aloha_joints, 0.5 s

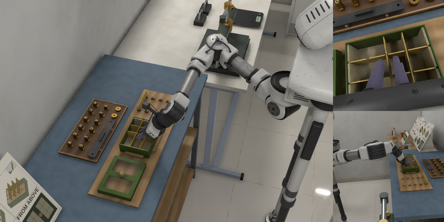R joints 30 103 -97 120 -123 76 93, 750 216 45, 63 5 -77, 8 -100 0, 20. Torso joints 556. Camera 212 1261 1314, 27 -67 -70, -93 -38 0
[0.524, 1.797, -1.699, 2.091, -2.140, 1.331, 1.626, 0.18, 0.556]

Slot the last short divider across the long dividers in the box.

[0.597, 1.844, -1.605, 2.099, -2.044, 1.292, 1.490, 0.18, 0.556]
